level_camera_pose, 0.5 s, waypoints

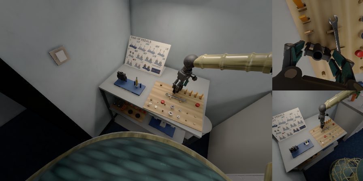R 352 603 557, 1 100 -1, -86 0 -52, 86. Camera 683, 0 76 64, 100 0 0
R588651389501600499414500448086

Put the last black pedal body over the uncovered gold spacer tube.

R588651389500600499414500448060
